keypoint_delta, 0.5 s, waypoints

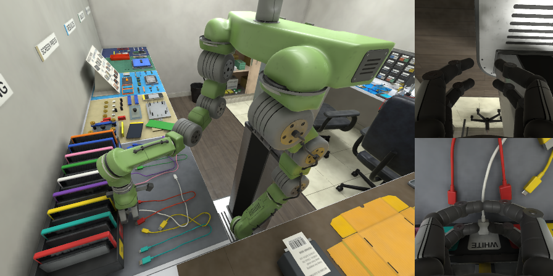R -250 651 356, -3 100 -3, 34 -2 -94, 0, tips 18 -7 132, 18 5 132, -18 13 130, -18 -15 131. L 239 1033 398, 25 96 9, -35 0 94, 30, tips 18 23 147, 18 -23 147, -18 -23 147, -18 23 147. Base. Camera 1495, 3 63 78, 100 -4 0

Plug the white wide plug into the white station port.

R497501500496500517510499478t500489499i500513499m500506500r500496500 L500500500498500504501500496t500500499i500500500m500500500r500500501
